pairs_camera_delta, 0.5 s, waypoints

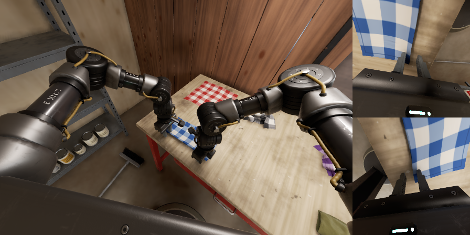R 118 187 630, 3 61 79, 65 -62 45, 29. L -47 79 719, 3 61 79, -64 62 -45, 29. Base. Camera 1446, 0 -64 -77

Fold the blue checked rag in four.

R: position x=-11 y=-2 z=-14 rotation rx=-1.9 ry=-2.8 rz=-1.0 grip=+5 | L: position x=-11 y=+7 z=-20 rotation rx=-1.7 ry=-2.8 rz=-0.9 grip=+6 | base forward=+0 left=+0 turn_left=+0.0
